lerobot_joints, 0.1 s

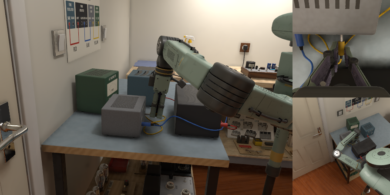R joints -24 108 75 115 -107 -94 -74, 579 -260 51, 11 -4 -99, -34 -94 0, 13. Torso joints 607. Base. Camera 845 551 386, -25 -92 -31, -97 25 4
{"j1.pos": -24.2, "j2.pos": 108.1, "j3.pos": 74.5, "j4.pos": 115.2, "j5.pos": -106.7, "j6.pos": -93.7, "j7.pos": -74.0, "grip.pos": 11, "t1.pos": 607.3, "forward.pos": 0.0, "left.pos": 0.0, "turn_left.pos": 0.0}

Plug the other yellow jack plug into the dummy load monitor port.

{"j1.pos": -23.9, "j2.pos": 108.1, "j3.pos": 74.8, "j4.pos": 114.6, "j5.pos": -106.3, "j6.pos": -93.7, "j7.pos": -73.7, "grip.pos": 0, "t1.pos": 607.3, "forward.pos": -0.1, "left.pos": -0.1, "turn_left.pos": 0.0}
